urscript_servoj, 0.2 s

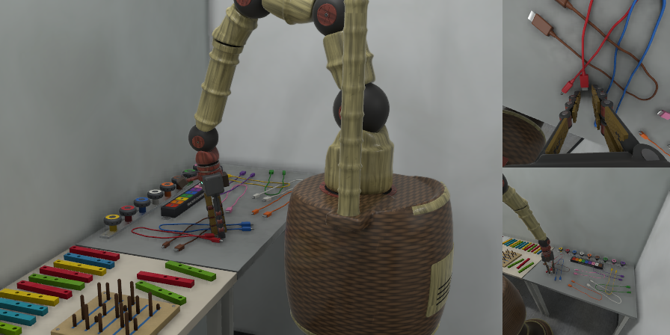R joints 2 18 53 91 -17 25 147, 470 -52 23, -9 -12 -99, 73 -69 2, 24. Torso joints 296. Base. Camera -567 1446 734, 51 -82 -28, -85 -53 0
servoj([0.0393, 0.3054, 0.9223, 1.5867, -0.3045, 0.4309, 2.5712])
rq_move(208)
set_torso([0.296])
set_base([0.000, 0.000, 0.0000])

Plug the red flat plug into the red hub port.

servoj([0.0181, 0.3426, 0.9049, 1.5560, -0.2650, 0.4524, 2.5452])
set_base([0.000, 0.000, 0.0003])
